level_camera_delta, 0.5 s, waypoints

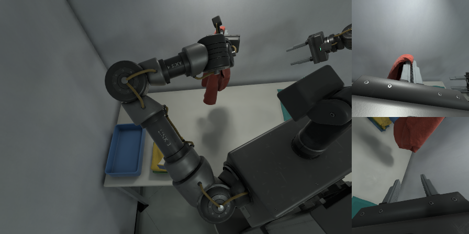R 429 628 694, -76 57 31, -37 -77 52, 54. L 118 452 662, 20 26 94, 98 0 -21, 4. Base. Camera 1074, -12 83 55, 99 14 0

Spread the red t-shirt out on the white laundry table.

R499500499500500500500 L499500499500500500501 B500500359
